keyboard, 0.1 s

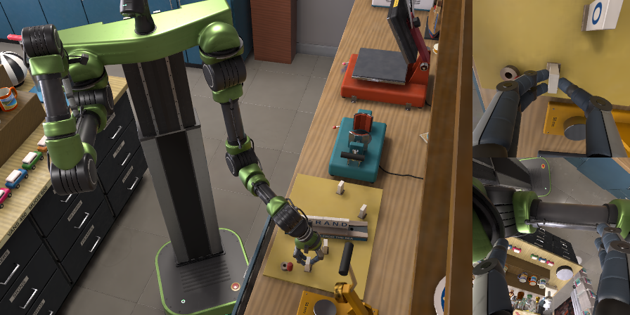R -539 819 1106, 0 100 0, 26 0 -97, 126, tips 0 -75 146, 12 74 147, -12 74 147. L 127 1509 980, 0 100 0, 96 0 -27, 11, tips 0 18 146, 12 -11 147, -12 -11 147. Base. Camera 2437, -6 70 71, 100 8 0

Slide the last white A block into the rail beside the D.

L> d3 r11 w1 q3 x11 thumb 0 -11 -8 index 0 8 -5 middle 0 8 -5
